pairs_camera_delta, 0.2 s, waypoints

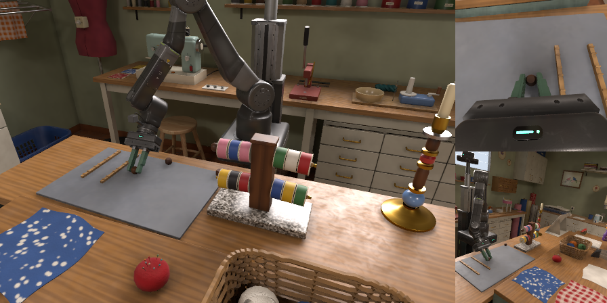R -308 57 1028, -23 94 -25, -95 -16 28, 23. Base. Camera 570, 0 -88 -48

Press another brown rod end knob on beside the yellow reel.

position x=+0 y=+0 z=+0 grip=-23 | base forward=+0 left=+0 turn_left=+0.0
